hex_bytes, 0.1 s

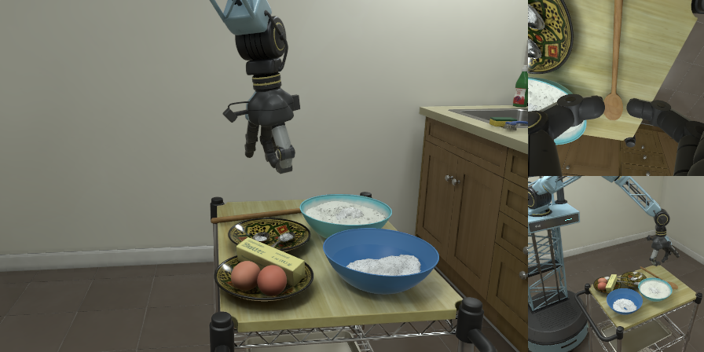R 31 280 1035, 13 99 5, -30 -1 96, 25, tips 0 -25 158, 30 125 157, 0 23 160, -30 125 157. Camera 392, 0 28 96, 100 0 0

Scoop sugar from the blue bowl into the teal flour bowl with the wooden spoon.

8018067ED800800800D68800800800800800800800800800800800800
